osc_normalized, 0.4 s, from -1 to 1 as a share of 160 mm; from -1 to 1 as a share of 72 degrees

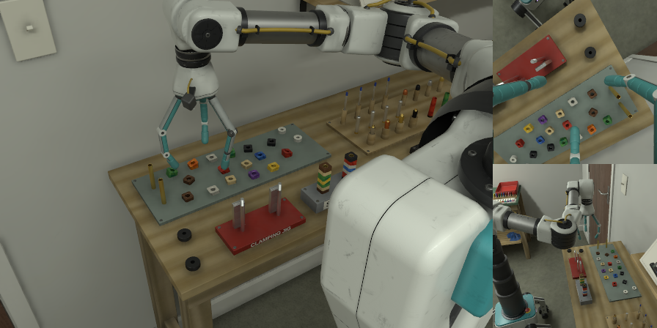R 554 -106 165, -1 0 -100, 95 31 0, 95, tips 0 -53 200, 47 27 200, -47 27 200. Camera -102 308 748, 61 -49 -62, -63 -78 -1

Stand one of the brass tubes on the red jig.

[0.222, 0.115, -0.154, -0.001, 0.000, -0.136, 0.33, 0.000, 0.104, 0.000, -0.085, -0.049, 0.000, 0.085, -0.049, 0.000]
